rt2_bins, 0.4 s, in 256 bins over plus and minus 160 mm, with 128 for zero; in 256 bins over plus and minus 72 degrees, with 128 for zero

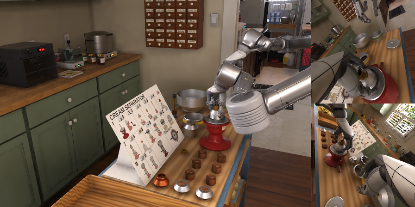R 522 -189 267, 0 0 -100, 76 65 0, 30, tips 15 28 134, 26 74 135, 7 74 136, -11 43 71. L 537 63 183, 0 0 -100, -64 77 0, 56, tips 13 -13 134, 26 -85 136, 7 -85 135, -11 -46 60. Base. Camera 267 1254 679, 41 -84 -35, -90 -43 -2

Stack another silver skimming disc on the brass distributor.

0 128 128 128 128 128 128 181 128 128 128 128 128 128 128 128 128 128 128 128 127 128 140 128 128 128 95 127 134 128 128 123 128 128 122 128 128 128 130 128 128 128
